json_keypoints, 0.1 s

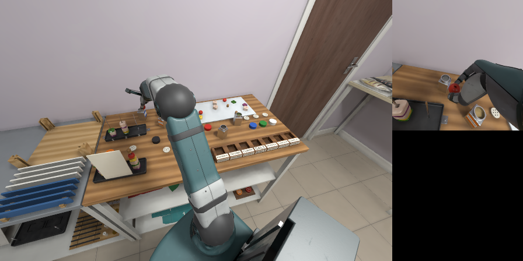R 750 -131 1021, 32 32 -89, 72 -70 1, 14, tips 15 27 124, 15 67 125, 7 45 63. Base. Head -42 44. Camera 1 118 1521, 54 -48 -69, -67 -74 0
{"arm": {"points": [711.7, -169.8, 1128.1, 737.9, -119.8, 1020.9, 761.9, -143.2, 1021.1], "thumb": [14.9, 27.1, 124.1], "index": [15.1, 66.6, 125.3], "middle": [6.7, 44.8, 63.1]}, "base": [0.0, 0.0, 0.000], "head": [-0.731, 0.767]}

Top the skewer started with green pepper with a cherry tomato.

{"arm": {"points": [725.9, -118.5, 1139.0, 753.9, -70.6, 1032.1, 769.4, -83.8, 1032.2], "thumb": [15.4, 35.2, 122.0], "index": [16.1, 58.8, 123.7]}}
